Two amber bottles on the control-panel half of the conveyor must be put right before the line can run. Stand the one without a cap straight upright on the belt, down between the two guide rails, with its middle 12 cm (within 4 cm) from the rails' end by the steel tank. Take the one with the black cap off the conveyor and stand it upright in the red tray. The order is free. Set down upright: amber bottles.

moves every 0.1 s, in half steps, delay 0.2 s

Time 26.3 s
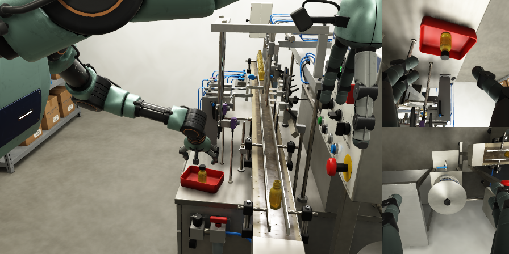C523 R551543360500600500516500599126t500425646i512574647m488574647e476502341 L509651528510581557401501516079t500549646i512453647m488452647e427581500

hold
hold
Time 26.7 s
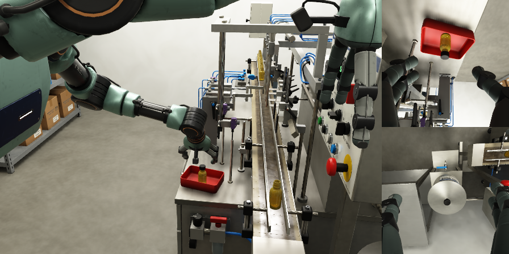C523 R552543360500600500516500599126t500425646i512574647m488574647e476502341 L509650526510581557401500516080t500549646i512453647m488452647e426580501

hold
hold
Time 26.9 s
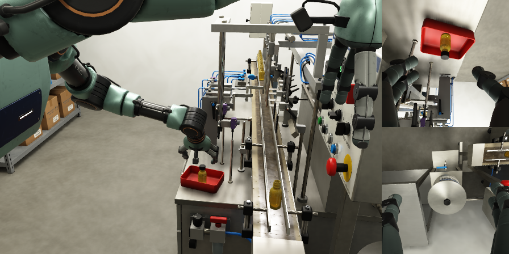C523 R552543360500600500516500599126t500425646i512574647m488574647e476502341 L509650526510581557401500516080t500549646i512453647m488452647e426580501

hold
hold
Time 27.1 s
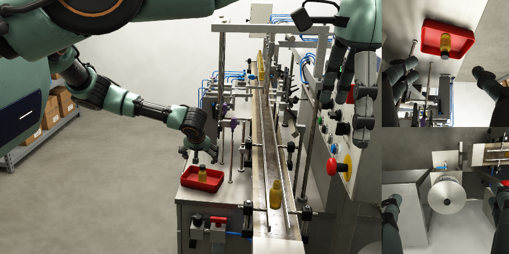C523 R551543360500600500516500599126t500425646i512574647m488574647e476502341 L509650526510581557401501516080t500549646i512453647m488452647e426580501

done
